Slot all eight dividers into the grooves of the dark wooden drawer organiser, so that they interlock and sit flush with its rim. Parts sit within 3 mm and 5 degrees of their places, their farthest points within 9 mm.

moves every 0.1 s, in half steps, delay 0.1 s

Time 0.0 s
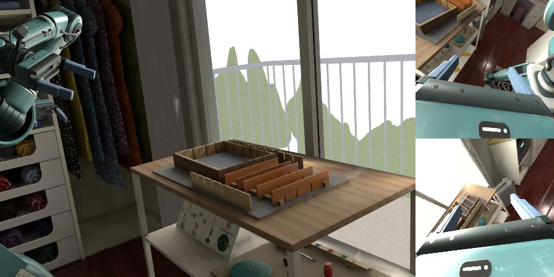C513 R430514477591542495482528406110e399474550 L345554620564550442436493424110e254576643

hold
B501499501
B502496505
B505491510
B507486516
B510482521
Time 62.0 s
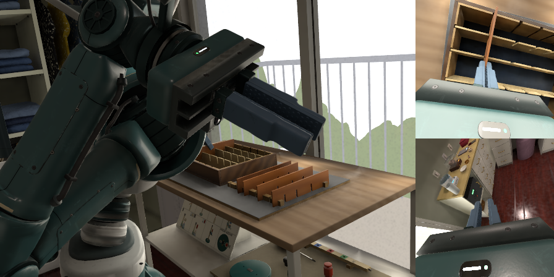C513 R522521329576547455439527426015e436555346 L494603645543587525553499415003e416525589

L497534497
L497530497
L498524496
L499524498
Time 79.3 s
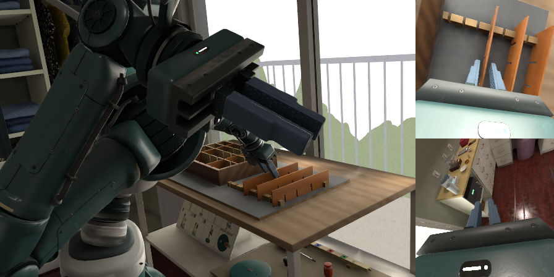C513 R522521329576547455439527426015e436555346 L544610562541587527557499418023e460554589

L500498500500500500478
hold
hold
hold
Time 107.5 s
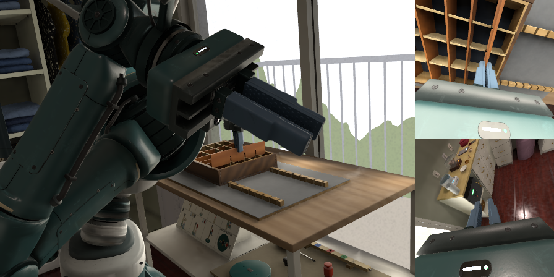C513 R522521329576547455439527426015e436555346 L520597600499600499553499415003e446540594

hold
hold
L497508499
L497514499
L497522499498500501500e498494501
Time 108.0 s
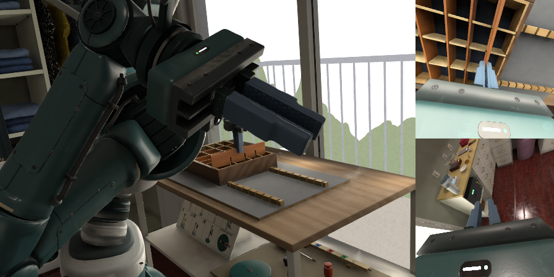C513 R522521329576547455439527426015e436555346 L520597600500600499553499415003e446540594

L497528499e500498500
L497532499
L497536499
L497536499
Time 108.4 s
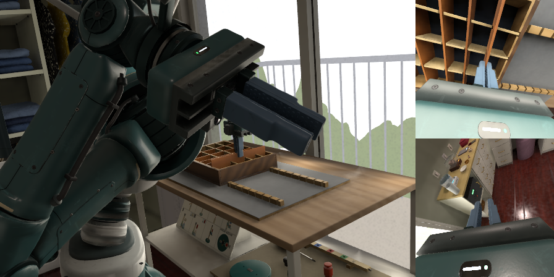C513 R523521329576548455439527426015e436555346 L520602600500600498553499415003e446540594

L497534499
L497530499
L497526499
L497522499
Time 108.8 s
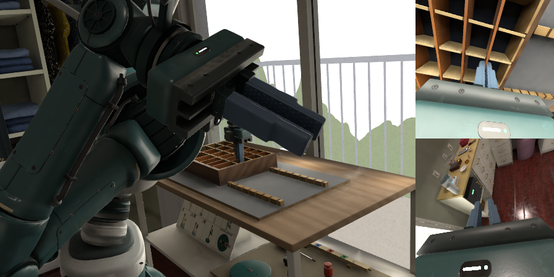C513 R522521328576547455439527426015e436555346 L520607600501600499553499415003e446541594

hold
hold
L497514499
L497508499499500503514
L497506499
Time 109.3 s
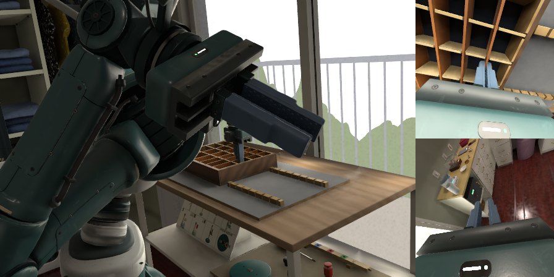C513 R522521328576547455439528426015e436556346 L520607600501600499553499415003e446541594

hold
hold
L500494500
L500480500
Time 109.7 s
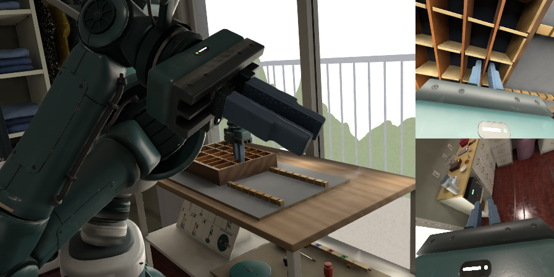C513 R522521329576547455439527426015e436555346 L520608600499600499553499415017e446541594

L500460500
L499440498
L497426493500500500540
L481422478500500500540
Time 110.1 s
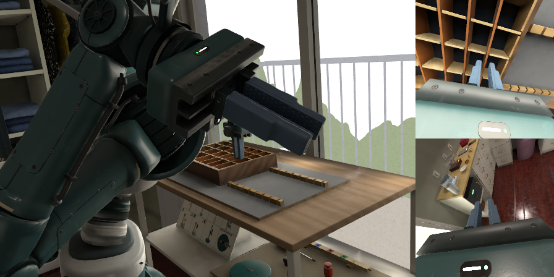C513 R522521329576547455439527426015e436555346 L519600599500600499553499415017e445540594

L465424461500500500540
L452434447498500501540
L448446444498500501540
L453460449500500500540
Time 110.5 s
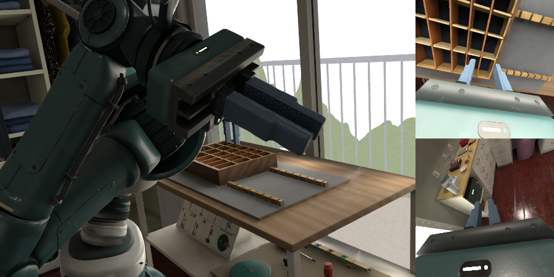C513 R522521329576547455439527426015e436555346 L513585592500600499553499415046e439535594

L460468455500500500540
L469476466498500501540
L478482475498500501537
L488492488
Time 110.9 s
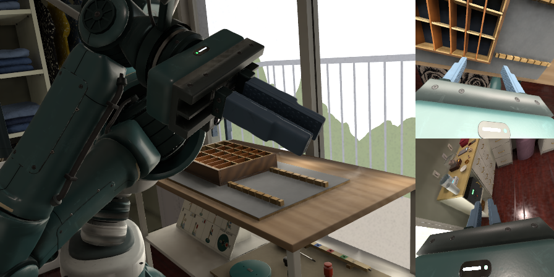C513 R522521329576547455439527426015e436555346 L504578583500600499553499415082e431532593

hold
hold
hold
R500500500500500500540
